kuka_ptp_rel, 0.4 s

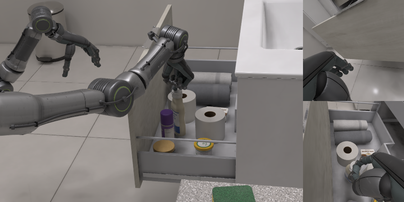R joints 71 -2 40 21 -87 18, 802 43 220, -40 20 -89, 91 21 -36, 0, tips 39 93 113, 32 129 145, 6 48 76, -12 45 70, -26 44 65. L joints 31 32 121 30 -110 24, 623 338 259, 0 0 -100, -100 0 0, 114, tips 18 13 147, 25 -124 148, 5 -124 149, -15 -125 145, -33 -123 122. Torso joints 385. Camera -64 -1275 1062, 45 75 -49, 83 -55 -7

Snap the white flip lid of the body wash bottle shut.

R: PTP_REL {A1 0.31, A2 0.08, A3 -0.36, A4 0.13, A5 0.08, A6 -0.03}
R: SET_index({index_x 2.0, index_y 2.6, index_z -0.2})
L: PTP_REL {A1 -0.02, A2 0.02, A3 0.07, A4 0.01, A5 -0.02, A6 0.03}
